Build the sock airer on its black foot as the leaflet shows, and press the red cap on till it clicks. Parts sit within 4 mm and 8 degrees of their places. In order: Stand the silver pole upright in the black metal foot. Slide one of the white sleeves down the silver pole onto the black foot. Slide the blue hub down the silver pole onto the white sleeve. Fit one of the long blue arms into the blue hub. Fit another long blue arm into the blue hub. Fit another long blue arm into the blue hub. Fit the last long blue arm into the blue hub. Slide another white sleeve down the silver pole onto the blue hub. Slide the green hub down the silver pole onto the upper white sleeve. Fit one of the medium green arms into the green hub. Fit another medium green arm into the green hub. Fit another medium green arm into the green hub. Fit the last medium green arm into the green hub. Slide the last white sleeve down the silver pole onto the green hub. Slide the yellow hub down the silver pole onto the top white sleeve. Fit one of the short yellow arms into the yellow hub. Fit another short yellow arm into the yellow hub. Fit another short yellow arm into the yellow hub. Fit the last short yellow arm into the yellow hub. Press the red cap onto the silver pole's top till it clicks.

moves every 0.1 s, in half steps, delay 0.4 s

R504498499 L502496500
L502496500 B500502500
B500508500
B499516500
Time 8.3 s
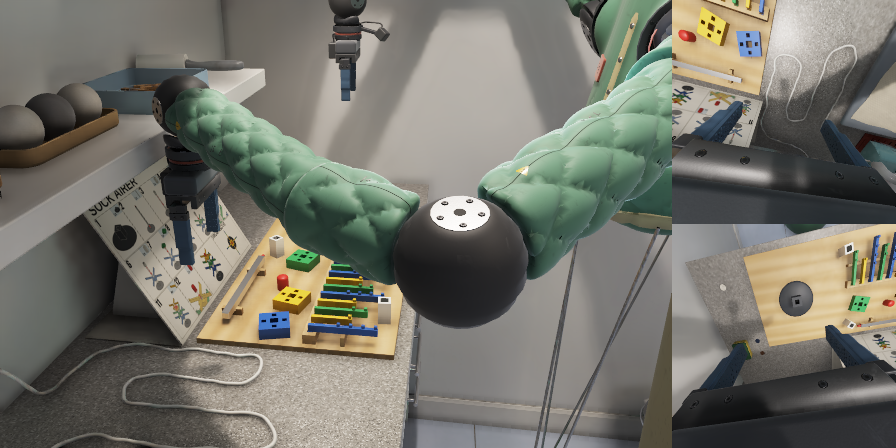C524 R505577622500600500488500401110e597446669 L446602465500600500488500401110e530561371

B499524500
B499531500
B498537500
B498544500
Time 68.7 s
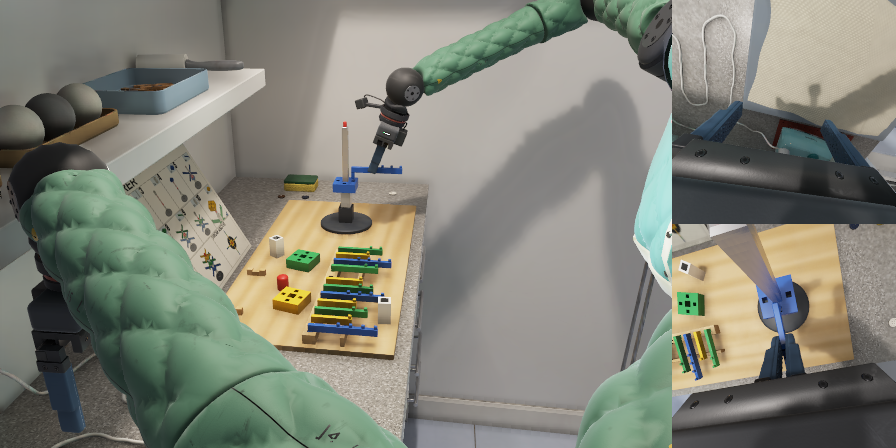C524 R519621608466594506516499599007e654522625 L439602378500600500487500401110e523562284

R503508497
R503508497499500499500
R501508499
R501506499
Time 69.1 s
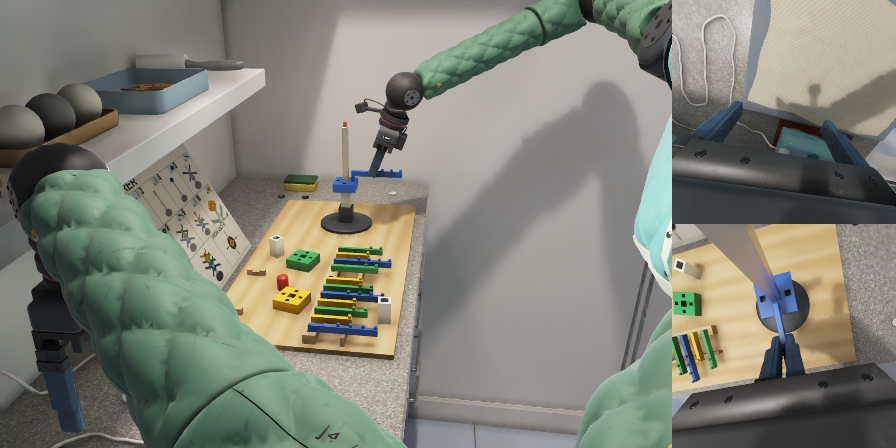C524 R519623608466594506516500599007e654523625 L439602378500600500487500401110e523562284

hold
hold
hold
R503496497500500500513
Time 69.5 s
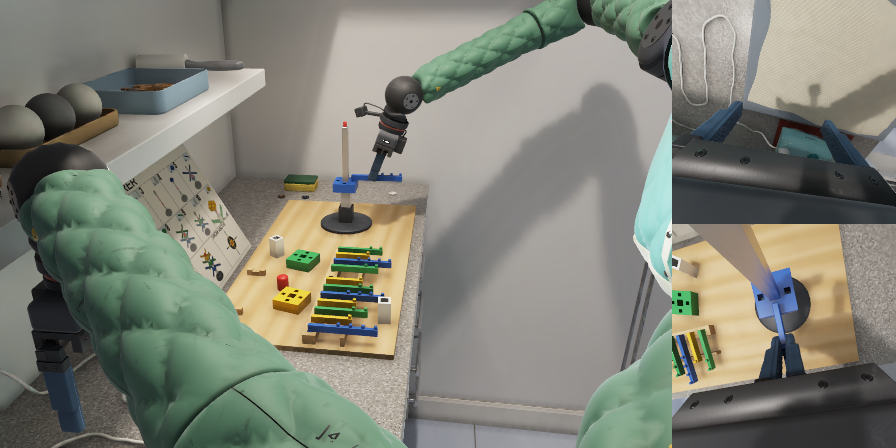C524 R519626608467594505516500599007e653525625 L439602378500600500487500401110e523562284

hold
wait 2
R503490497
R503478497
R504464493
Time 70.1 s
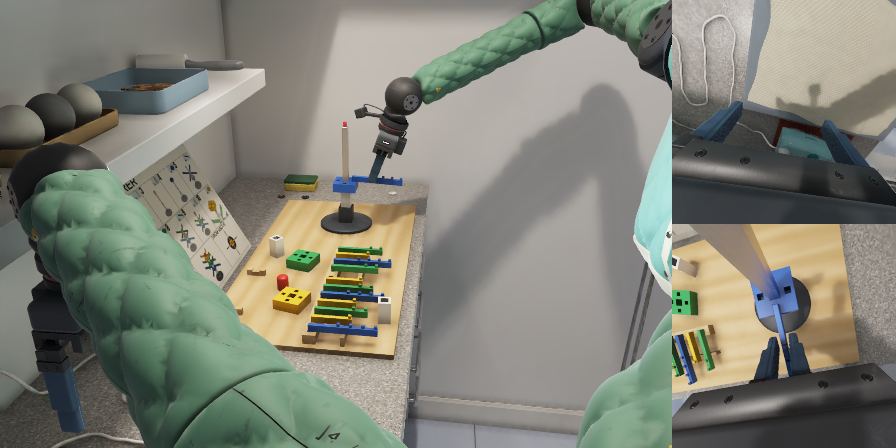C524 R519626608467594505516500599015e653525625 L439602378500600500487500401110e523562284

R504454482
R504456467
R501470453
R499492438
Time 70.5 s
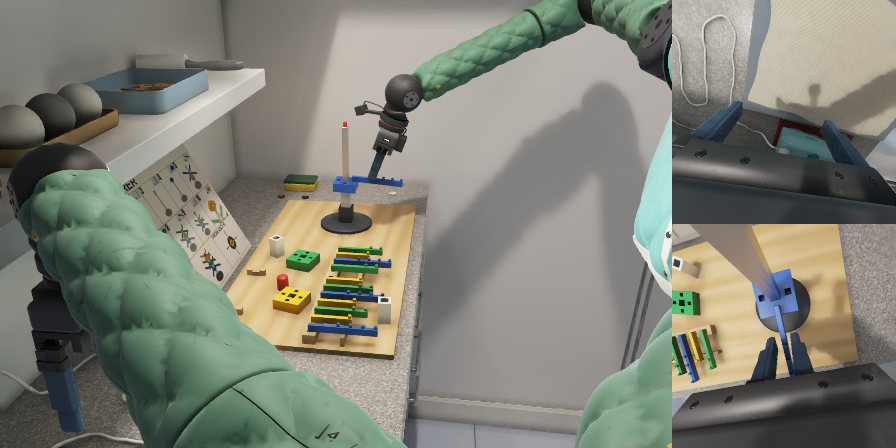C524 R519624608467594505516500599020e653524625 L439602379500600500487500401110e523562284

R494510422
R490522410
R488532397
R488536394500500503500
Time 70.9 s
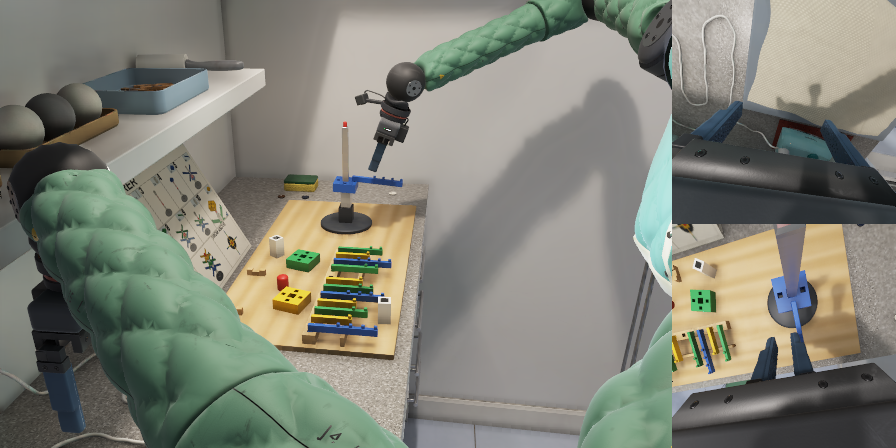C524 R519617600467594505517500599020e654522625 L439602378500600500487500401110e523562284

R488538391
R488534388e438606493
R488530391
R487528401
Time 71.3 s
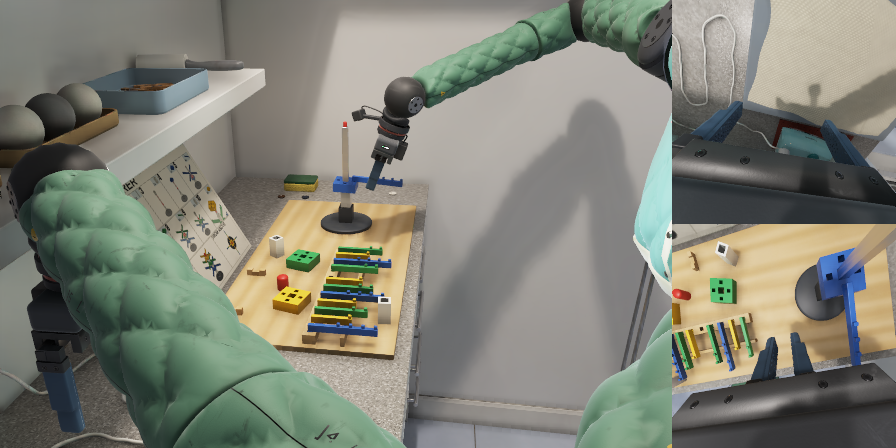C524 R516623581467594505516500599020e648533626 L438602379500600500487500401110e523562284

R491530417
R493530435
R496532449
R498528468
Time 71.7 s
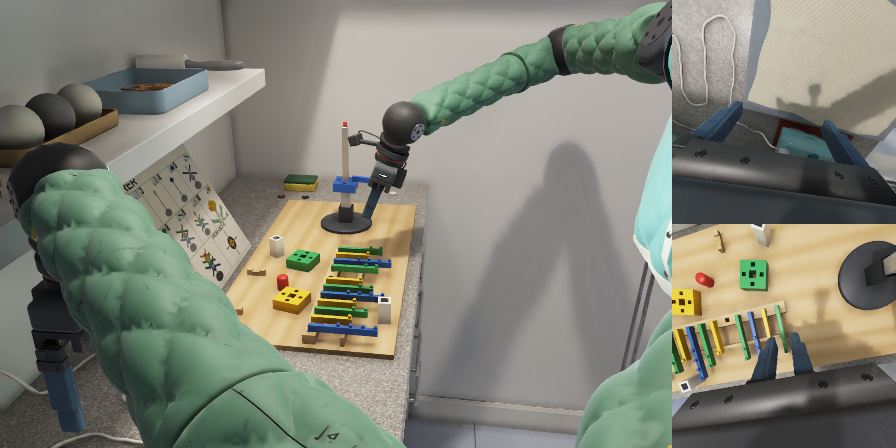C524 R514631558466594505517500599020e637552624 L439602378500600500487500401110e523562284

R501522484
R503514494
hold
hold
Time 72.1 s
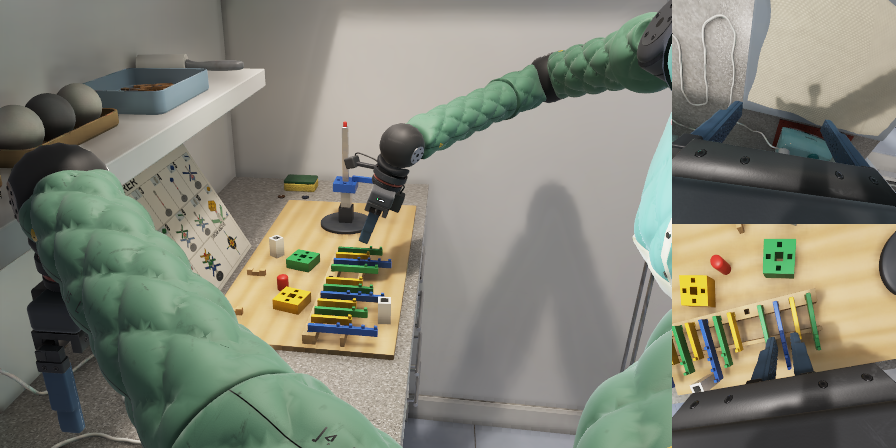C524 R512638545466594505516500599020e629568621 L438602378500600500487500401110e523562284

hold
hold
hold
hold
R497512500500498500500
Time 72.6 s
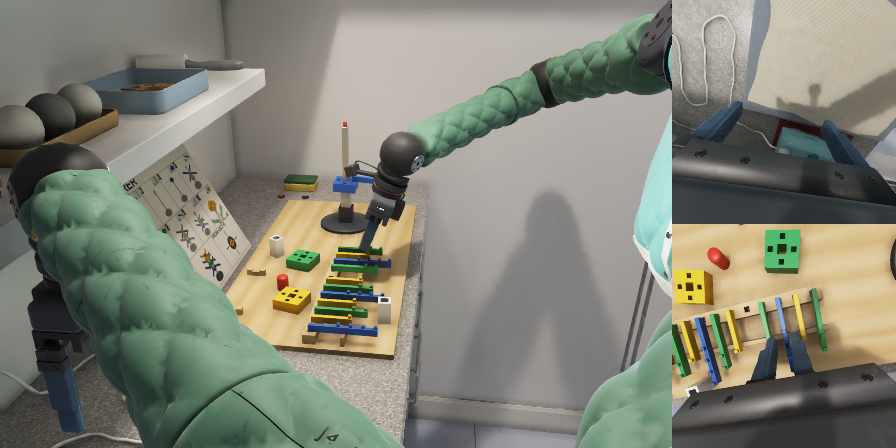C524 R512641544466594505516501599020e628571620 L439602378500600500487500401110e523562284

R492526500501498499500
R489534500
R487534499
R492528500
R496520499501500501480
R499510499
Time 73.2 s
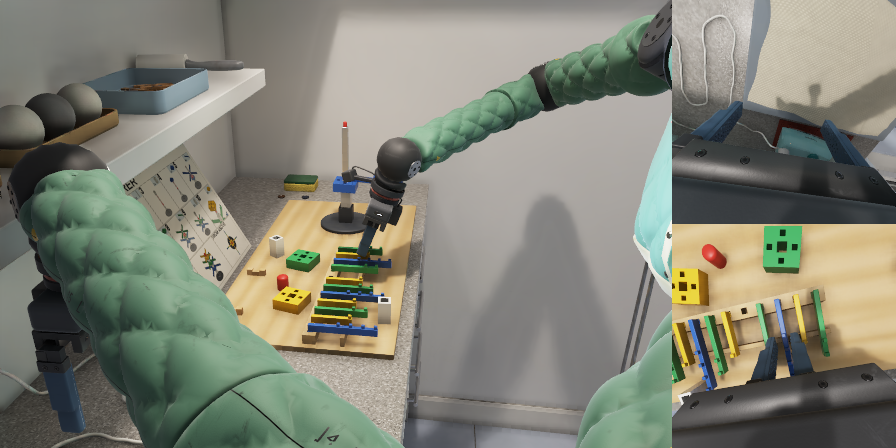C524 R511644544466594505516500599020e627573619 L439602378500600500487500401110e523562284

hold
hold
R501494499
R501482499
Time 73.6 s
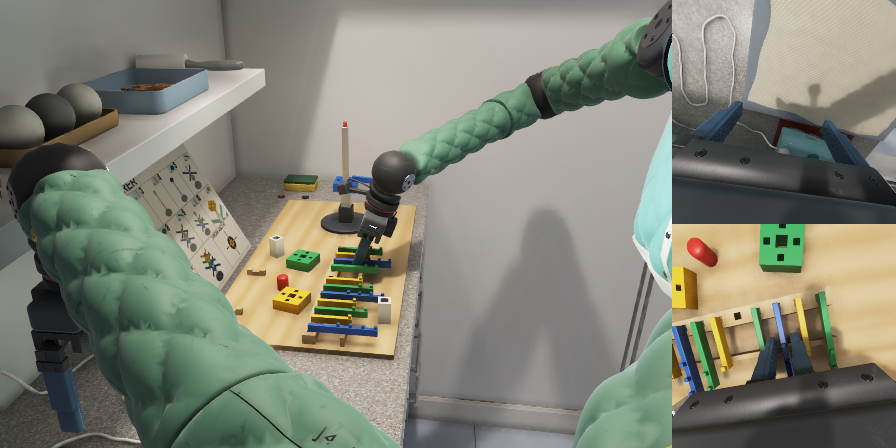C524 R508651545466594506516500599020e626577618 L438602379500600500487500401110e523562284

R501466499
R504446501500496500500
R509428508500492500500e499460513
R516416521500484500500
R520414531499478499500
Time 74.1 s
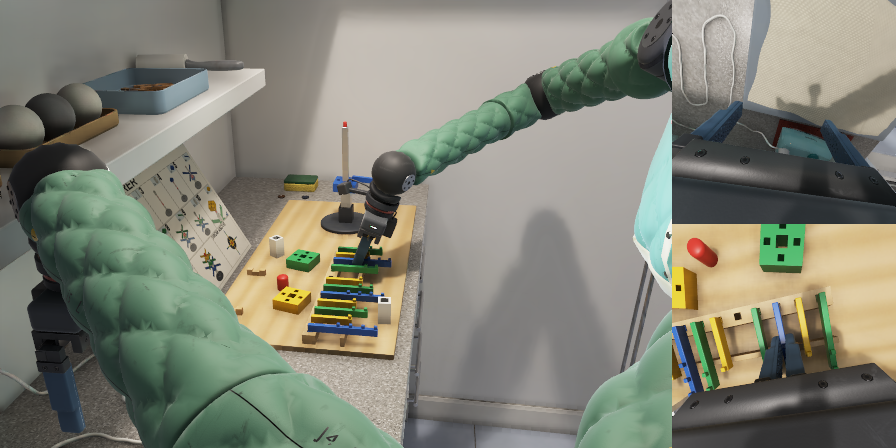C524 R508651544466594506516499599007e625577618 L439602378500600500487500401110e523562284

R526416545499468499500
R534416557500460500500
R537428571500452500500
R537442586499446501500
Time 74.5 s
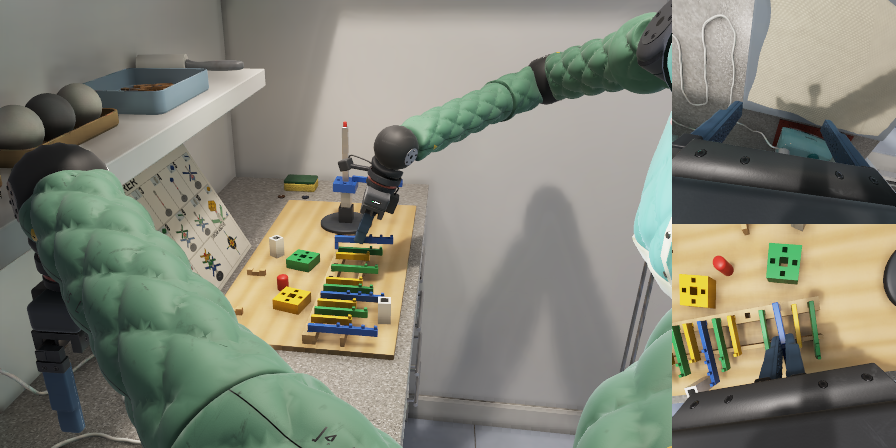C524 R509636547466594504509499600007e628566621 L438602378500600500487500401110e523562284

R534460597499442501500
R530476601500442500500
R520488606500444500500
R513494610500444500500
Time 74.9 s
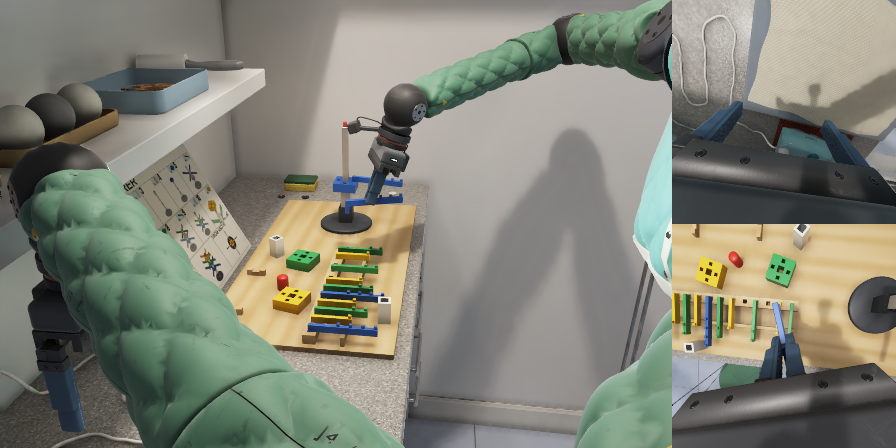C524 R515621557466594496485499599007e642543625 L439602379500600500487500401110e523562284

R503498612500444500500
R496498613503444500500
R486498615503444500500
R479498611501444501500
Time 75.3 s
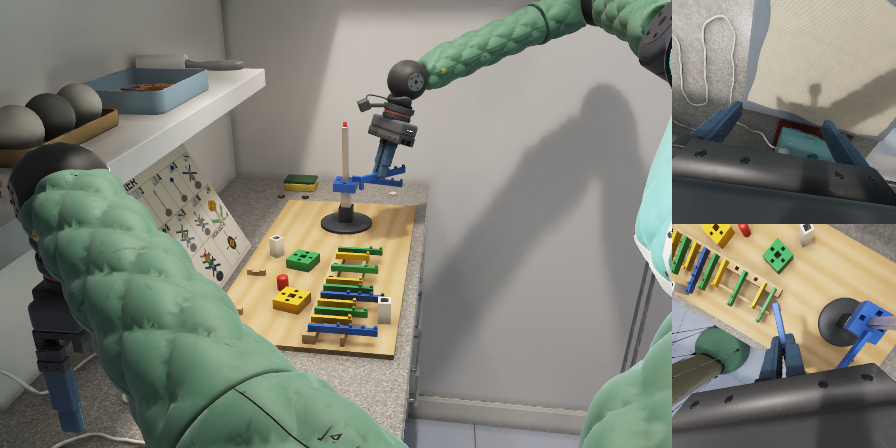C524 R522614582472594480441500581007e654524625 L439602378500600500487500401110e523562284

R478500592500452500500
R479502571503460500500
R481510554503468500500
R485516538503476500500
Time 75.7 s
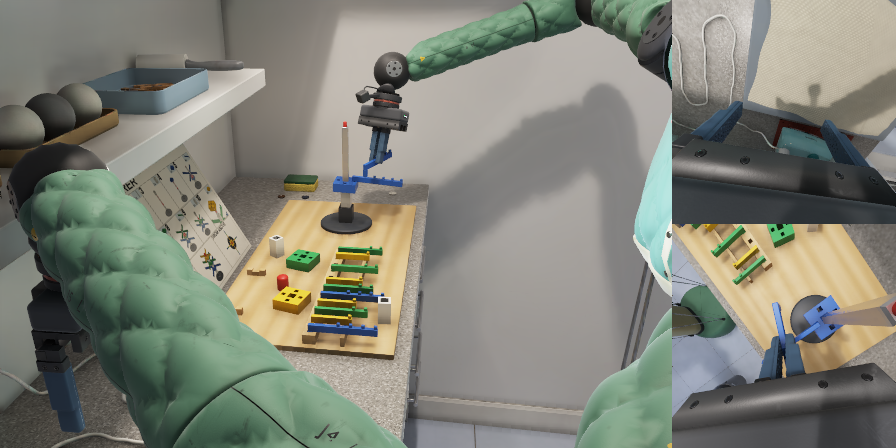C524 R521614604481594471416500555007e652526625 L438602379500600500487500401110e523562284

R490518516503486500500
R497516500
R501510496
hold
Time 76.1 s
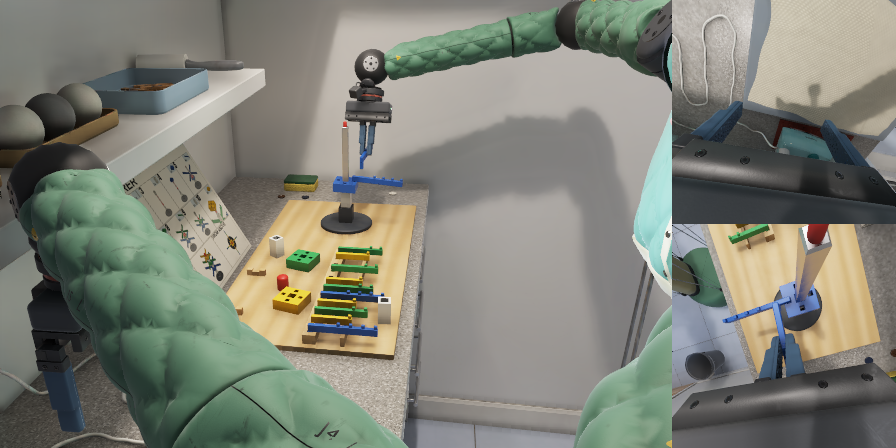C524 R515616625492594466402500522007e643539626 L438602379500600500487500401110e523562284

hold
hold
hold
hold
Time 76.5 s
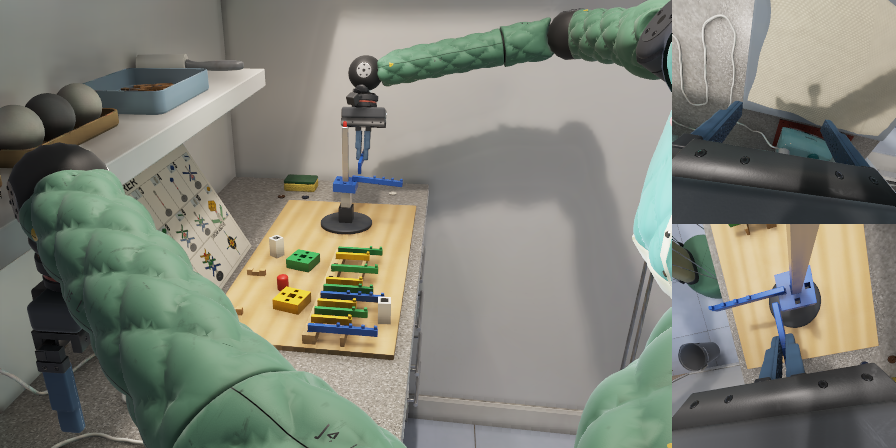C524 R513620627495594466401500516007e640544625 L439602378500600500487500401110e523562284

hold
R500496497
R497496497
R493496499
R491498497
R491498497
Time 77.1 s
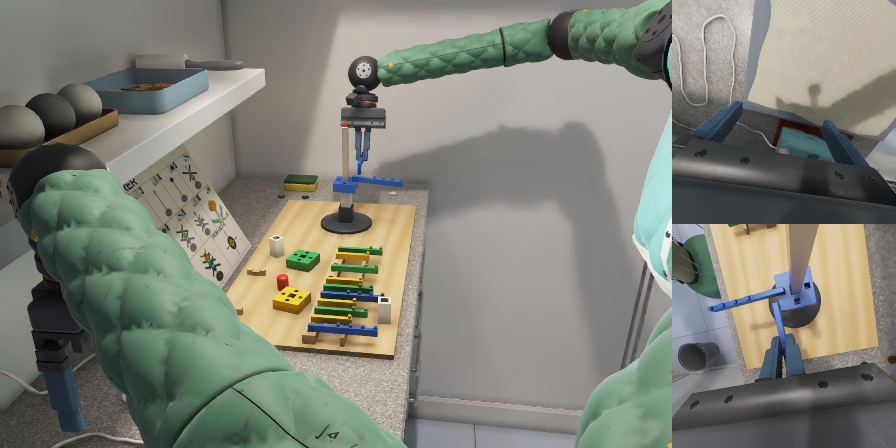C524 R513620627495594467401500516007e640544625 L438602379500600500487500401110e523562284

R491498497
R491496497
R493496496
R494496497
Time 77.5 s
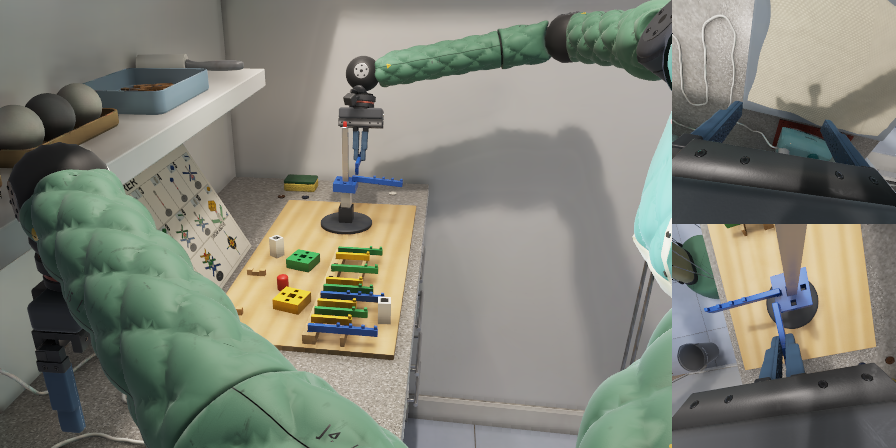C524 R511620627495594466401500516007e639546625 L439602378500600500487500401110e523562284

R493498499
R491498497
R491496497
R491496497e473520496
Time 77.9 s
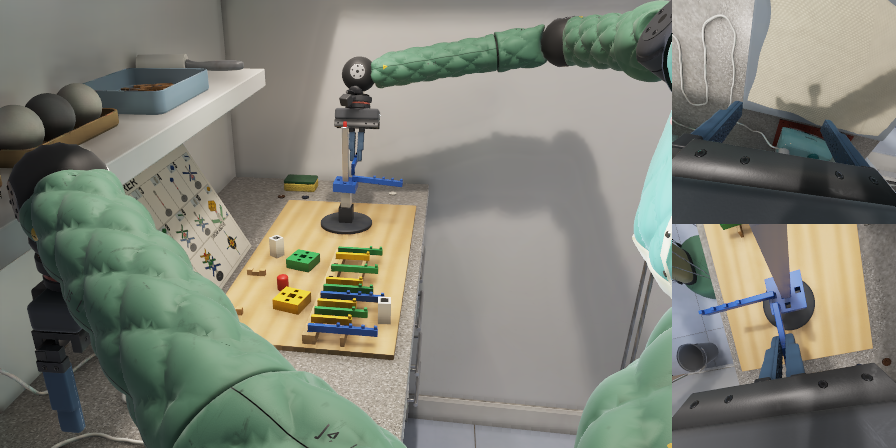C524 R509620627495594467401500516007e637548625 L439602378500600500487500401110e523562284

R491498497
R494502497
R500506497
R503506497
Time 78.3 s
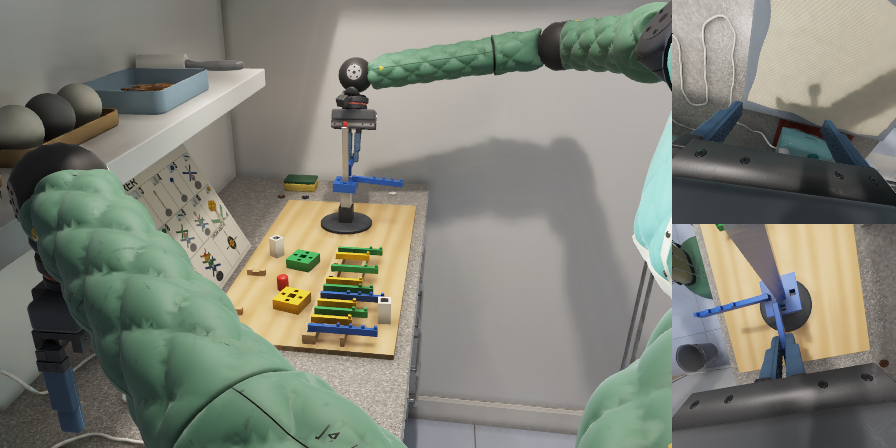C524 R507621627495594466401500516007e635550625 L439602378500600500487500401110e523562284

R504506499
R503506497
R503508497499500501500
R501506499500500503500
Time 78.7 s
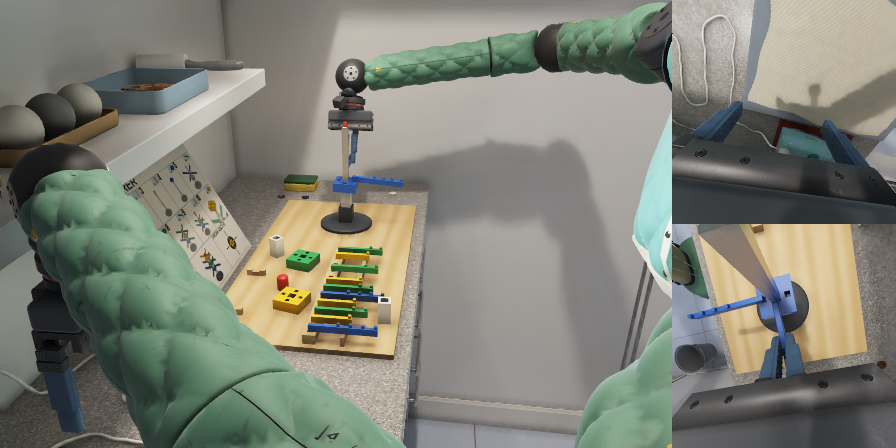C524 R505621627495594466401500516007e633551624 L439602378500600500487500401110e523562284

R501506499
R503506497
R503506497
R504504499500502503500
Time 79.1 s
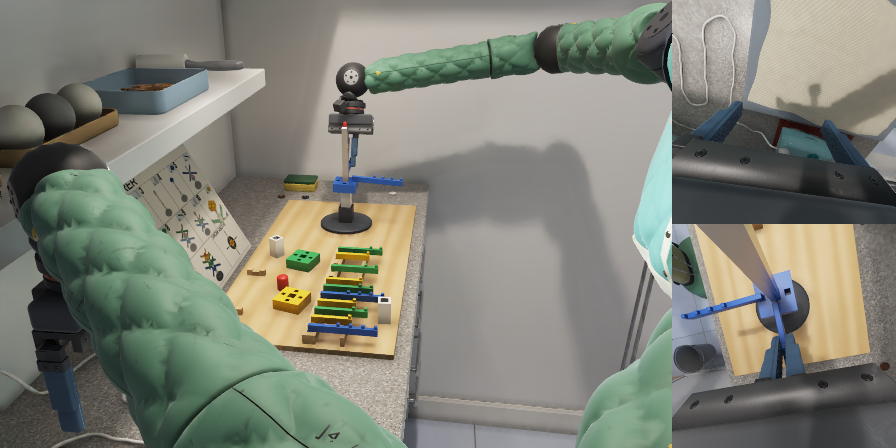C524 R505624627494594466401500516007e633552624 L439602378500600500487500401110e523562284

hold
hold
hold
hold
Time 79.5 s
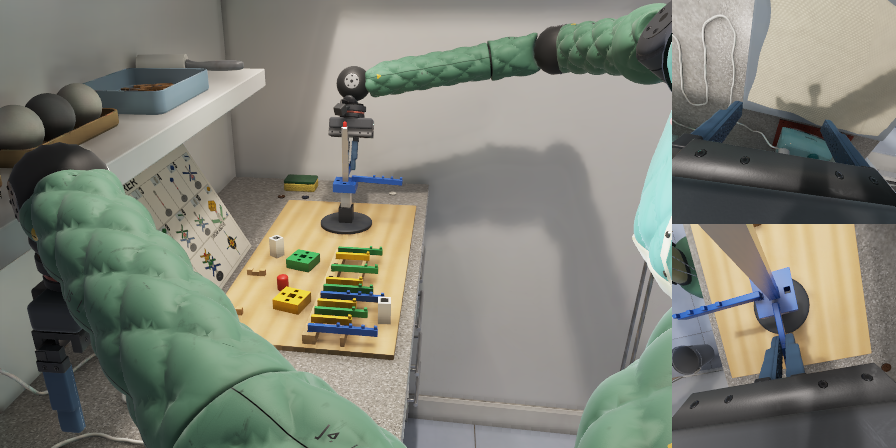C524 R505626627493594466401499516007e633552624 L439602378500600500487500401110e523562284

R501498496501500499513
hold
R503498497
hold
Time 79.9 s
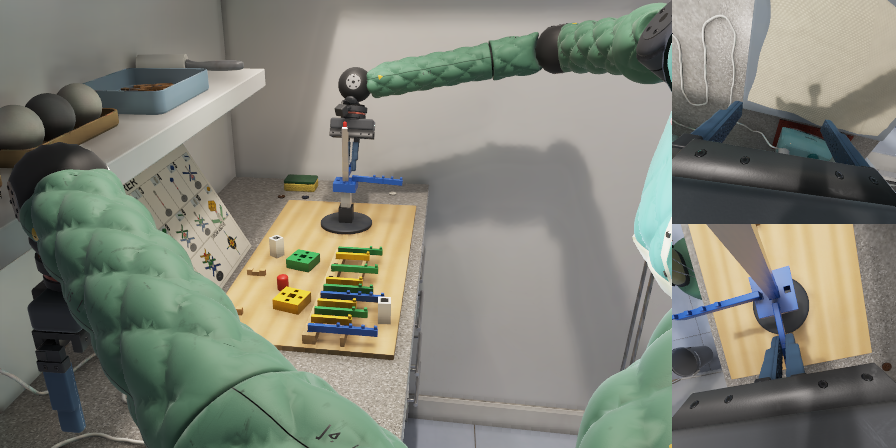C524 R505627627492594466401498517007e634551624 L439602378500600500487500401110e523562284

R503488500
R503474500
R508460497500504500500
R515446490500512500500
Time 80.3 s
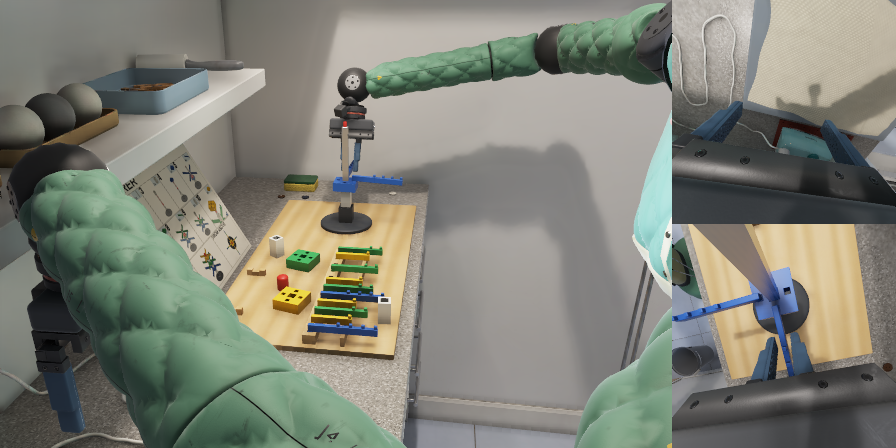C524 R505627627493594466401498517020e633552624 L438602379500600500487500401110e523562284

R522442483501522501500
R528446474503532500500
R533458463501544499500
R534476447501556499500
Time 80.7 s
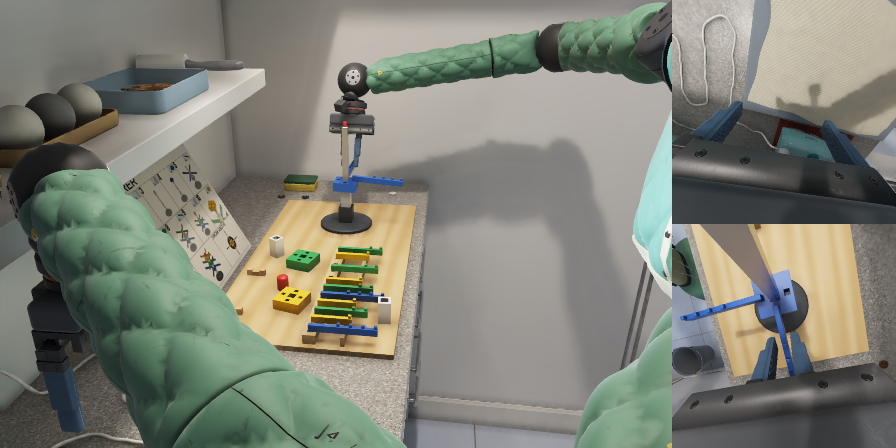C524 R505624627493594467401498517020e634550625 L439602379500600500487500401110e523562284

R533492434503562497500
R527502426501566496500
R518508418501570496500
R511518416501568496500
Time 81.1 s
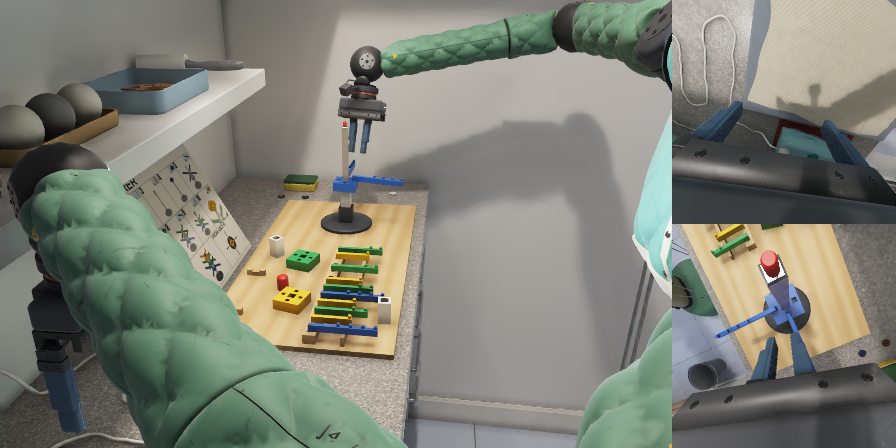C524 R511613622485594471409498540020e644537626 L439602378500600500487500401110e523562284

R506526411500566497500
R503530408500564497500
R501532404500560497500
R498534395500556497500
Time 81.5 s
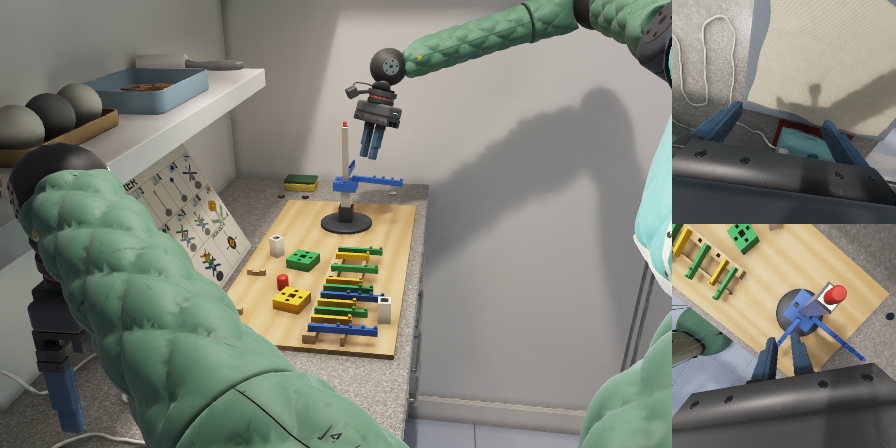C524 R516613607476595482438499579020e652526625 L439602378500600500487500401110e523562284

R495530390500548497500
R492528384500538497500
R488526380499528499500e425610489
R485522377499518499500
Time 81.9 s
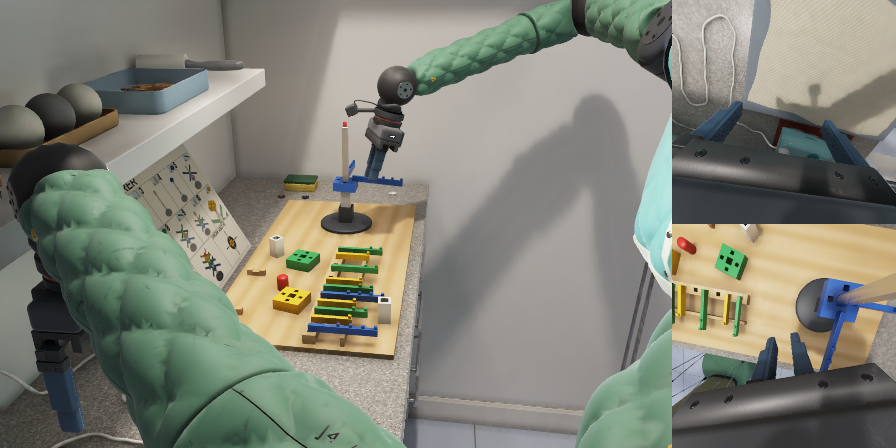C524 R517620587473596495481500598020e649532626 L438602378500600500487500401110e523562284

R482516374499510499500
R484516373
R482514374500502500500
R481514373
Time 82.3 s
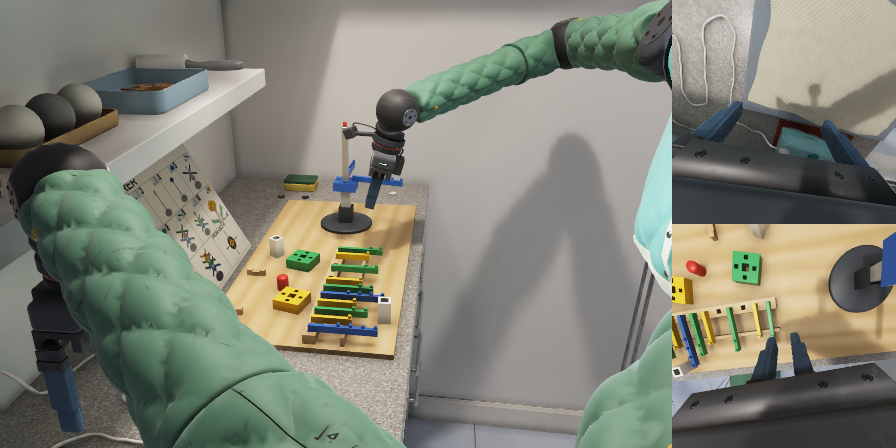C524 R515627563474597503511500599020e637551625 L438602378500600500487500401110e523562284

R482514380
R486516400e417576448
R489518420
R492522436
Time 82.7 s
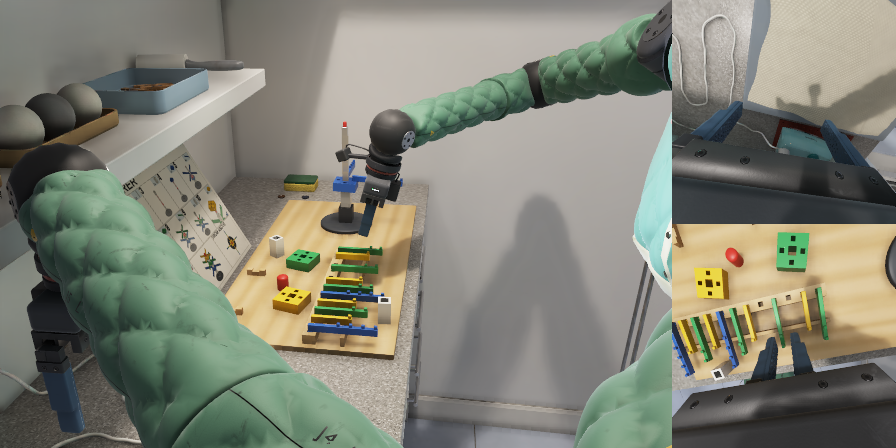C524 R511631536475597503516501599020e620574618 L438602378500600500487500401110e523562284

R496524455
R500524477
R501518493
hold
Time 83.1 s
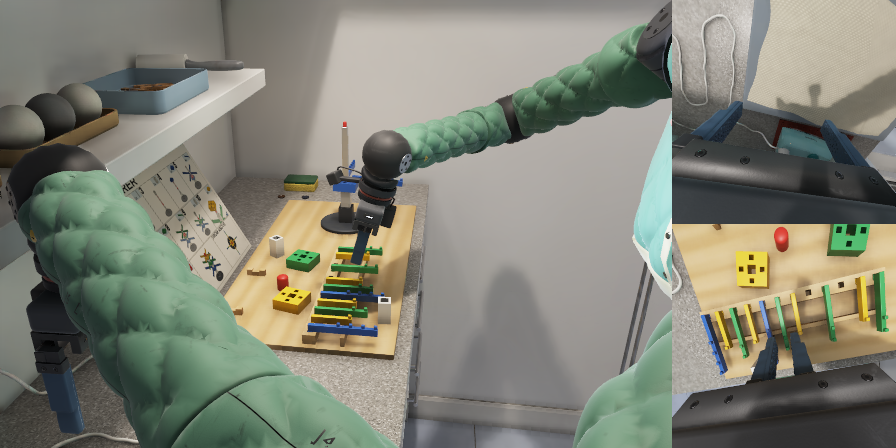C524 R507635514475597504516500599020e603591607 L438602378500600500487500401110e523562284

hold
R501498501
hold
hold
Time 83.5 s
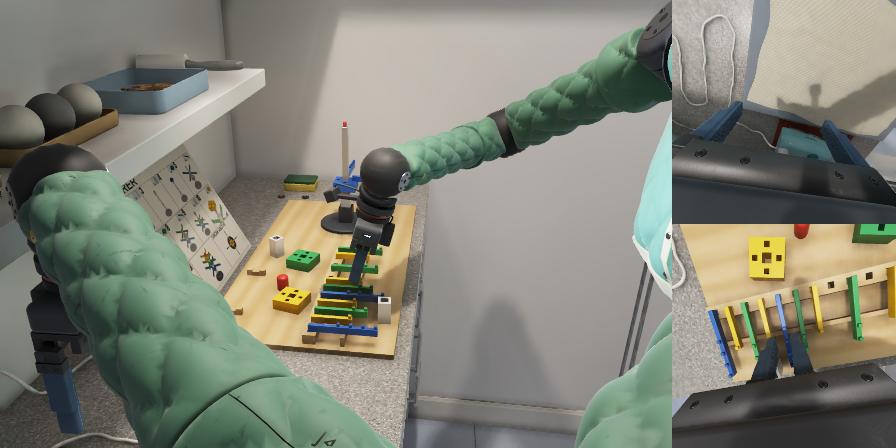C524 R506641508475597504516500599020e600596603 L439602378500600500487500401110e523562284

hold
R503498500
R503498503
hold
R503498500
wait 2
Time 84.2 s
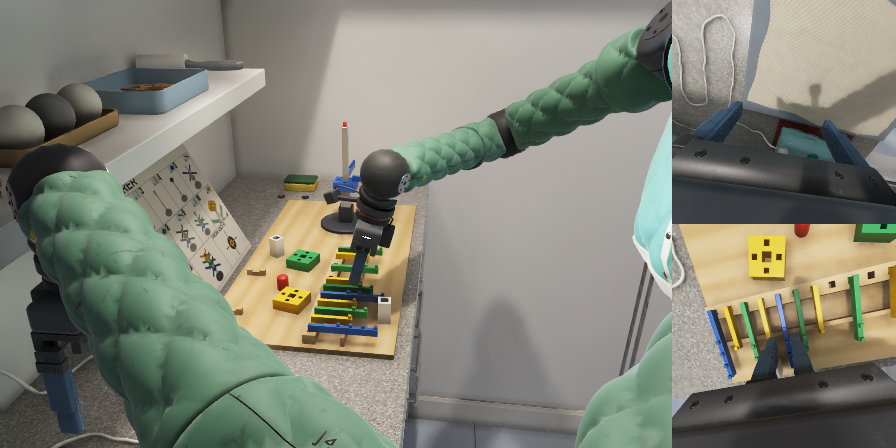C524 R506641508475597504516501599020e600596603 L438602378500600500487500401110e523562284

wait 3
R497512500
R493526502501500501500
R493536502
R493536502
R494530503
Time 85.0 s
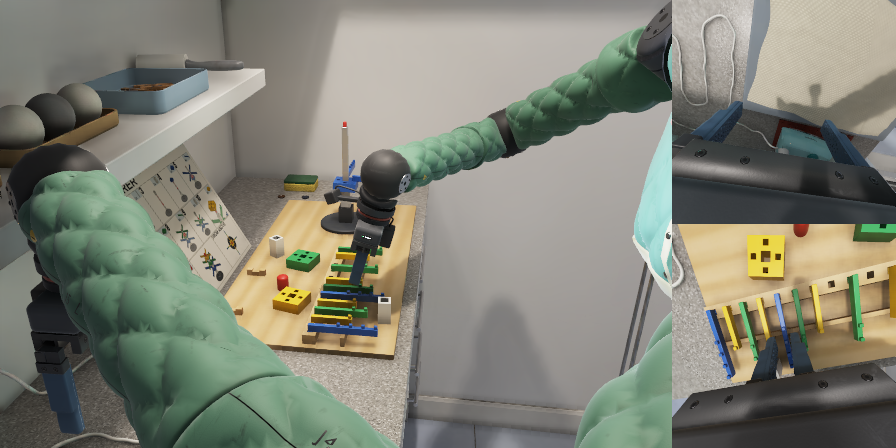C524 R506641508475597504516501599020e600596603 L438602378500600500487500401110e523562284

R496522501500500500480
hold
R500500500
hold
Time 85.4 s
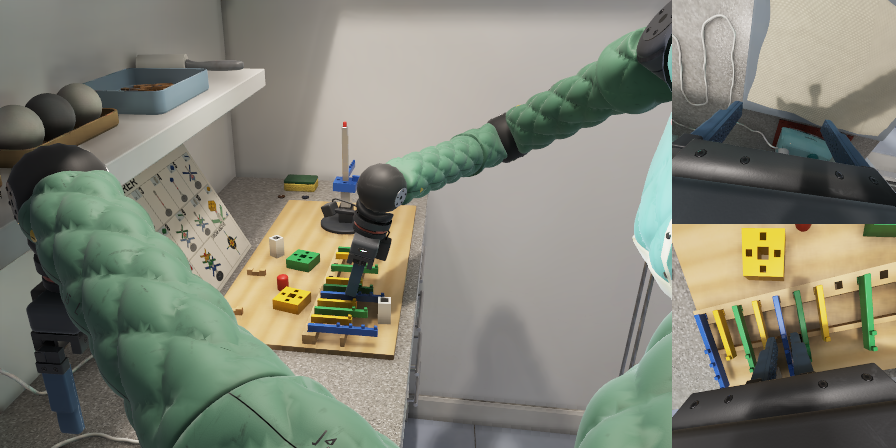C524 R504649508475597504516500599020e601599602 L438602378500600500487500401110e523562284

R503496500
R503486500
R503472500
R500454503501502501500
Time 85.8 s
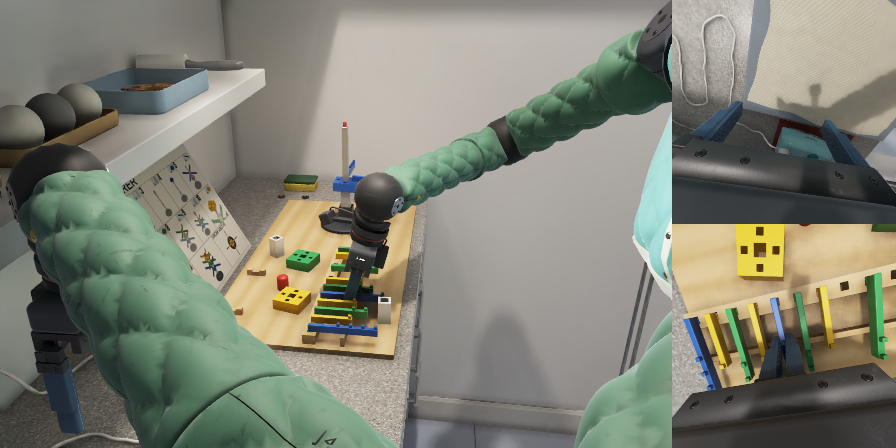C524 R503652509475597504516500599007e601600601 L439602378500600500487500401110e523562284

R500444508501506501500
R499446524500514500500
R495452543500524500500
R491458561500532500500
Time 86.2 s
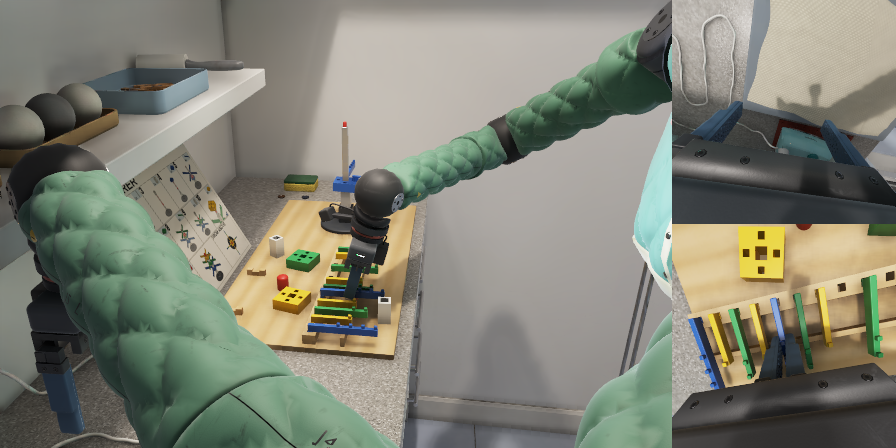C524 R503649509475597504516500599007e600599602 L438602378500600500487500401110e523562284

R490462574500540500500e507474515
R489464592500552500500
R485464605500560500500
R485466611501564499500
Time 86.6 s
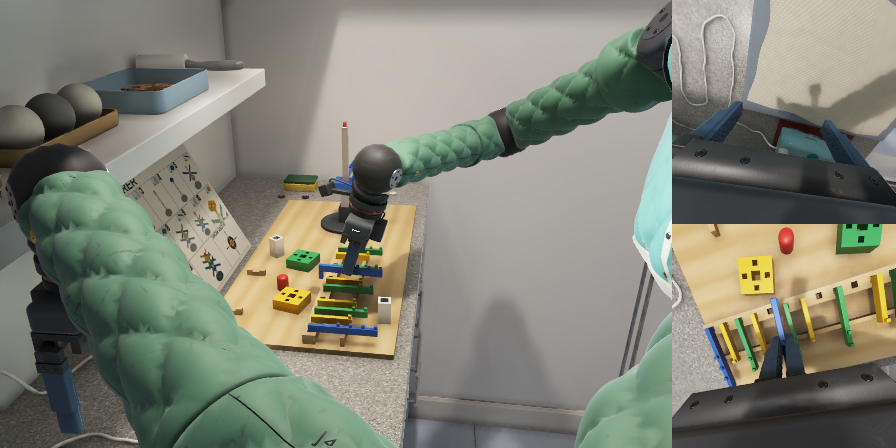C524 R502638514475596507526500597007e600595604 L438602378500600500487500401110e523562284

R485464613501564499500
R485464613501564501500
R485462613501566501500
R488464608501564499500
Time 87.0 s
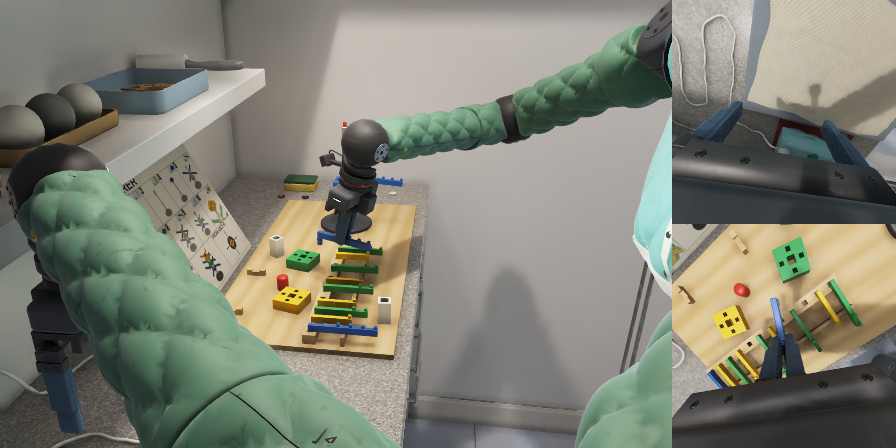C524 R500631530478597514555500584007e605588609 L439602378500600500487500401110e523561284

R488464608501562499500
R486468606501558501500
R488476596501552501500
R490486588501544499500
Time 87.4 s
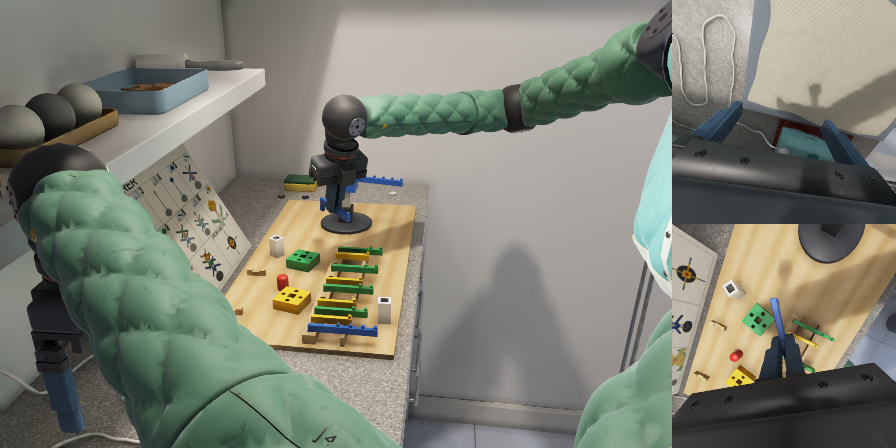C524 R495623558489597523591500542007e608583612 L439602378500600500487500401110e523561284

R493494571501532499500
R497502552501522501500
R498508537501514501500
R499512521
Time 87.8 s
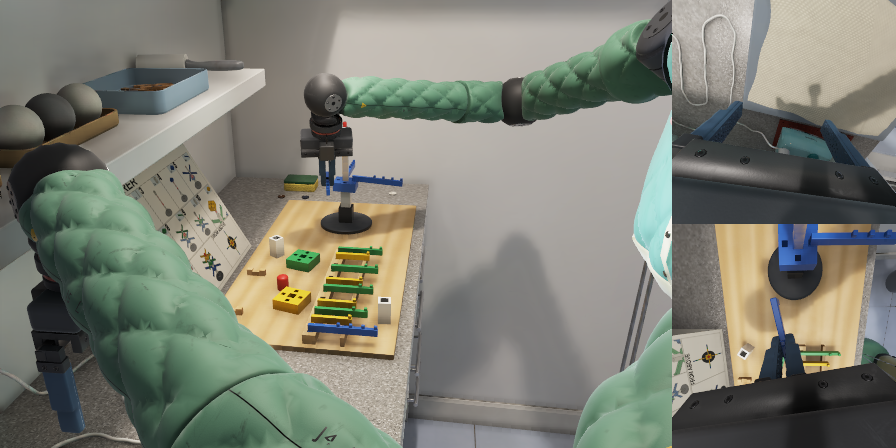C524 R492617581500597526600500499007e609580614 L439602378500600500487500401110e523561284

R502512510
R504506501
hold
hold
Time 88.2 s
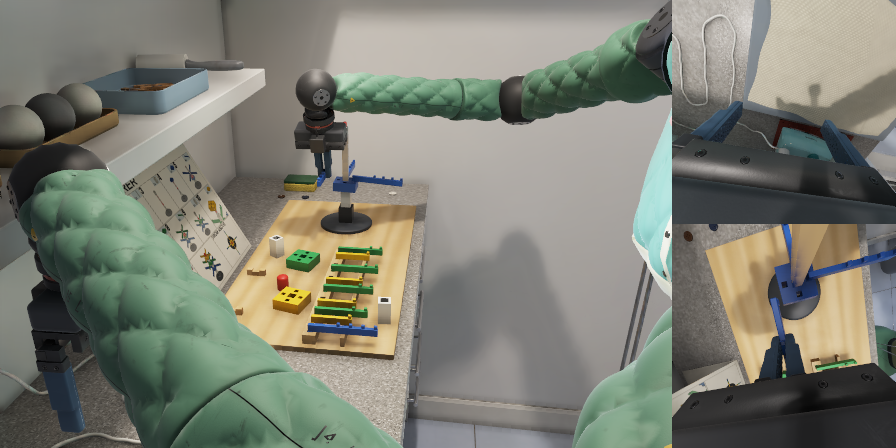C524 R490618594506597525598499481007e609579614 L439602379500600500487500401110e523561284

hold
hold
hold
R501496496
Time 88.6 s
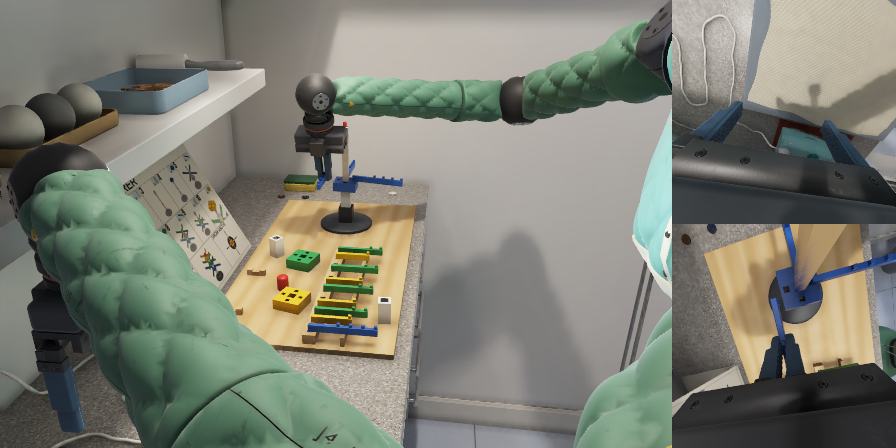C524 R490621596506597526598499480007e610580614 L439602378500600500487500401110e523561284

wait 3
R503496497
hold
hold
R510494496
R517494494500502503500
R524494493
R527494492499500501500
R528496491499498501500
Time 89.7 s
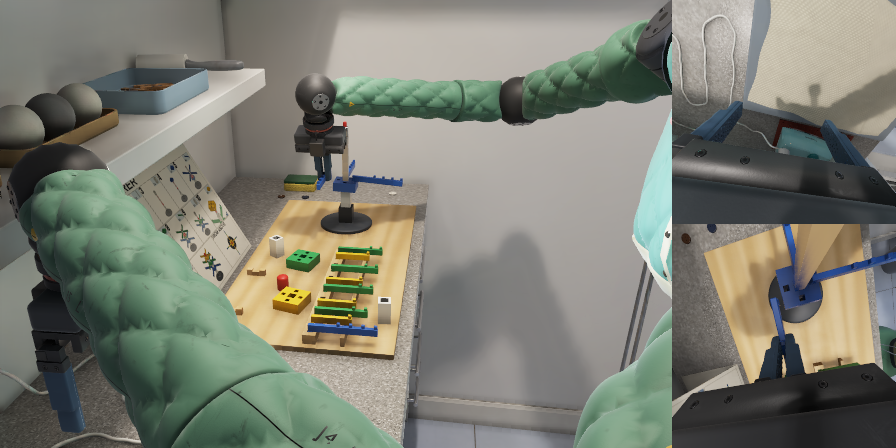C524 R490621595506597526598499480007e610580614 L439602378500600500487500401110e523561284

R530498492499500501500
R525496494499500501500
R520496494
hold
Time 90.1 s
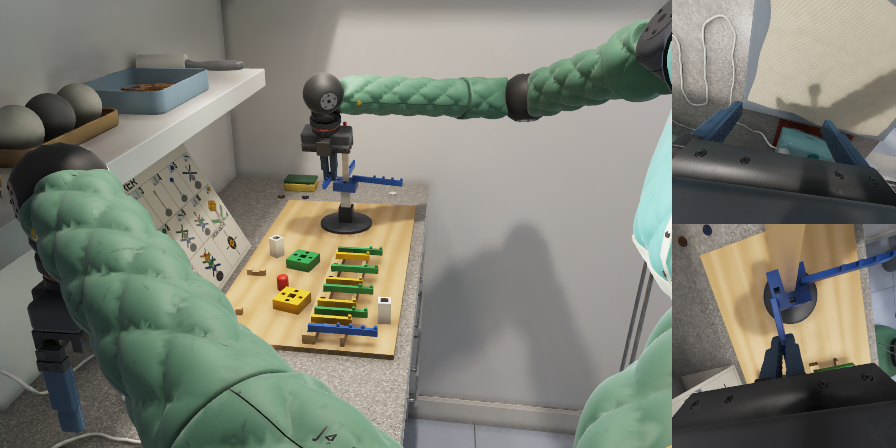C524 R494620595505597525598501480007e614578615 L439602378500600500487500401110e523561284

hold
R503496497
hold
R503496497
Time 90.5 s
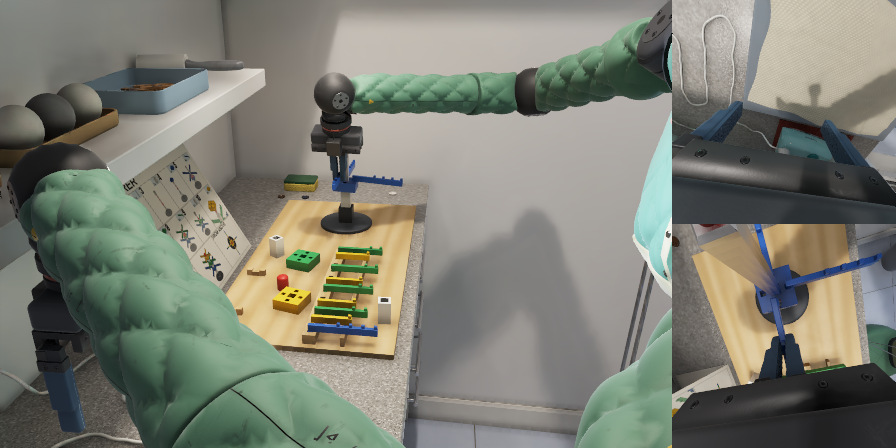C524 R499620593503597524598502480007e619575617 L439602378500600500487500401110e523561284

hold
R503498497
R501504499
R501508499
R503508497500498503500
R503506497
